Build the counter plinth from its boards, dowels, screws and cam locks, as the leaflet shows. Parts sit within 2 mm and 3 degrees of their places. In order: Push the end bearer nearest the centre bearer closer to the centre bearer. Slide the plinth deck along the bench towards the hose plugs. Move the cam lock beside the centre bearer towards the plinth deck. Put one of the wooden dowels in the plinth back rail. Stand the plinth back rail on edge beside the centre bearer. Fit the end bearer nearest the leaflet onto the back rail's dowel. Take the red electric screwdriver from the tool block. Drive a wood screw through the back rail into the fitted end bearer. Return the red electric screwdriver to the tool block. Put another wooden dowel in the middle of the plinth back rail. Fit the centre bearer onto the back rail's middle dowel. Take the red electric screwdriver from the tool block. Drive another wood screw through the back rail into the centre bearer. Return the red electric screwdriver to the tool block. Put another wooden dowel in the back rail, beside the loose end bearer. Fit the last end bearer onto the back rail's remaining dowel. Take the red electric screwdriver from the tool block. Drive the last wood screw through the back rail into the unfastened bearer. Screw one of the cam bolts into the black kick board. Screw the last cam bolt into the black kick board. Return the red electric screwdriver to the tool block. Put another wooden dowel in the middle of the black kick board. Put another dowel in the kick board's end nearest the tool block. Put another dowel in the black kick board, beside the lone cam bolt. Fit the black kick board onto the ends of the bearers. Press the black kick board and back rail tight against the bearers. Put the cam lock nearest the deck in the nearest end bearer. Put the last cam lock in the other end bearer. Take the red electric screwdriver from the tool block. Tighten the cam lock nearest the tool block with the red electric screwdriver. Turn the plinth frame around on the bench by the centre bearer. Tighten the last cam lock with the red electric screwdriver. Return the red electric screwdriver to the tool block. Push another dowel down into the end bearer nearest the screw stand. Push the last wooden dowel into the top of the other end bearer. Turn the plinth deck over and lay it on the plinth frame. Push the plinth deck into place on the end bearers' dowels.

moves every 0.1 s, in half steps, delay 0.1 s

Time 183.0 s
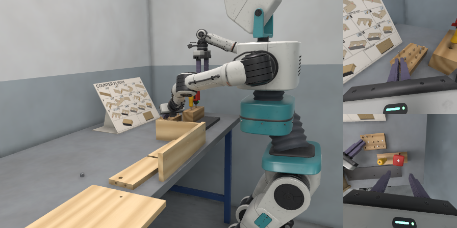C512 R547544685500600500563500577066e612505660 L488594655472550582595501532006e515533530

hold
L503500497
L504500493
L501500493500500500486
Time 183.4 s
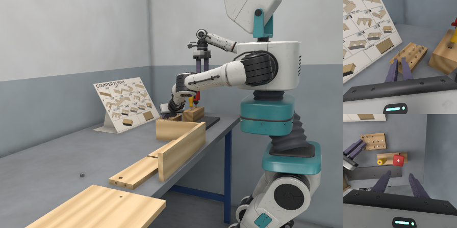C512 R547544685500600500563500577066e612505660 L489594655472550582595501532014e515533530

hold
hold
hold
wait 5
R492500455499498501470e514494500 L500486500
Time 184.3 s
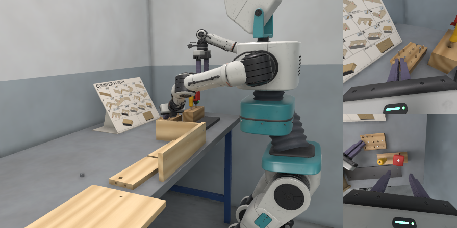C512 R547544685500600500563500577066e612505660 L489594654472550582595501532006e514533529

R486500409497498503500e518494501 L500470500
R483498392496496501500e511500500 L501454499
R483500392494496503500e500500500 L500444497499500499500
R482500391494496503500 L497432483494496494500
